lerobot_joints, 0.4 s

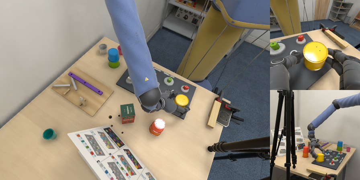R joints 76 69 -118 99 -49 45 87, 480 -382 69, -35 74 -57, 88 47 7, 67, tips 0 -45 176, 15 44 178, -15 44 178. Torso joints 773. Base. Camera 831 -669 783, -49 4 -87, -4 100 7
{"j1.pos": 76.5, "j2.pos": 69.5, "j3.pos": -117.5, "j4.pos": 98.9, "j5.pos": -49.1, "j6.pos": 44.6, "j7.pos": 87.4, "grip.pos": 44, "thumb_x.pos": 0.0, "thumb_y.pos": -44.9, "thumb_z.pos": 176.3, "index_x.pos": 15.2, "index_y.pos": 44.1, "index_z.pos": 177.9, "middle_x.pos": -15.2, "middle_y.pos": 44.5, "middle_z.pos": 178.0, "t1.pos": 773.5, "forward.pos": 0.0, "left.pos": 0.0, "turn_left.pos": 0.0}

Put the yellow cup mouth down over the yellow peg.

{"j1.pos": 75.5, "j2.pos": 68.9, "j3.pos": -117.5, "j4.pos": 98.1, "j5.pos": -48.4, "j6.pos": 44.5, "j7.pos": 87.1, "grip.pos": 34, "thumb_x.pos": 0.0, "thumb_y.pos": -36.5, "thumb_z.pos": 174.7, "index_x.pos": 15.2, "index_y.pos": 36.6, "index_z.pos": 177.0, "middle_x.pos": -15.2, "middle_y.pos": 36.9, "middle_z.pos": 177.1, "t1.pos": 773.5, "forward.pos": 0.0, "left.pos": 0.0, "turn_left.pos": 0.0}
